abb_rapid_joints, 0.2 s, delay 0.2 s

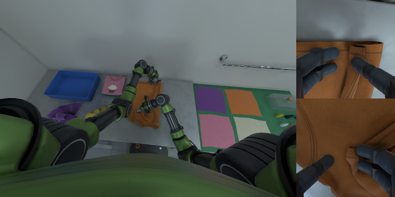R joints -28 -4 112 53 -88 107, 367 72 38, 0 29 -96, 30 -91 -28, 30, tips 0 -24 146, 12 23 146, -12 23 147. L joints -11 32 63 50 -82 97, 663 -7 32, 8 -21 -98, -3 -98 21, 16, tips 0 15 142, 12 -17 145, -12 -18 145. Torso joints 598. Base. Head 5 62. Camera 98 6 784, 46 4 -88, 9 -100 0
T_ROB_R: MoveAbsJ [-28.2,-4.4,112.4,53.5,-88.0,107.0], vmax, fine, tool0;
T_ROB_R: g_MoveTo 30.3;
T_ROB_R: Set_thumb [0.0,-24.3,145.7];
T_ROB_R: Set_index [11.5,23.1,146.4];
T_ROB_R: Set_middle [-11.5,23.2,146.5];
T_ROB_L: MoveAbsJ [-11.2,32.2,63.1,50.4,-82.0,96.9], vmax, fine, tool0;
T_ROB_L: g_MoveTo 15.9;
T_ROB_L: Set_thumb [0.0,15.4,142.3];
T_ROB_L: Set_index [11.5,-16.8,144.6];
T_ROB_L: Set_middle [-11.5,-18.2,144.7];
Set_torso [597.6];
Set_base [0.0,0.0,0.0];
Set_head [5.1,62.0];

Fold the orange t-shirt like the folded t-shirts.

T_ROB_R: MoveAbsJ [-28.2,-3.6,115.6,53.5,-90.4,110.3], vmax, fine, tool0;
T_ROB_R: g_MoveTo 30.1;
T_ROB_R: Set_thumb [0.0,-24.2,145.7];
T_ROB_R: Set_index [11.5,22.9,146.5];
T_ROB_R: Set_middle [-11.5,23.0,146.6];
T_ROB_L: MoveAbsJ [-10.5,32.0,67.4,50.2,-85.2,99.7], vmax, fine, tool0;
T_ROB_L: g_MoveTo 29.0;
T_ROB_L: Set_thumb [0.0,23.7,145.6];
T_ROB_L: Set_index [11.5,-22.7,146.5];
T_ROB_L: Set_middle [-11.5,-22.8,146.4];
Set_base [0.2,0.0,0.0];
